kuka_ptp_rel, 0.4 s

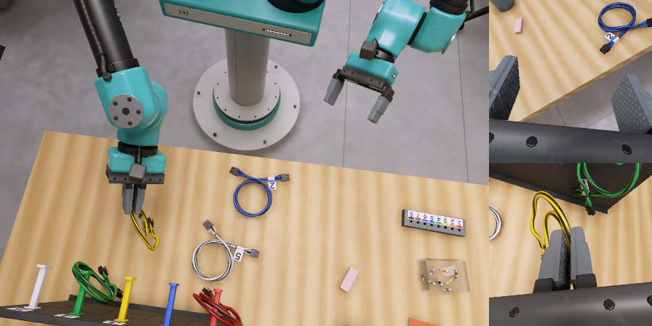R joints -19 46 86 75 -26 66, 773 -37 204, 85 4 -53, 32 -83 46, 6. L joints 33 12 139 126 39 -21, 461 333 188, 87 -22 -45, -40 -83 -38, 94. Camera 861 198 868, -31 -7 -95, -24 97 0

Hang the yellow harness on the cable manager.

R: PTP_REL {A1 -1.25, A2 0.36, A3 0.27, A4 -26.66, A5 1.44, A6 16.40}
R: GRIP(0.0)
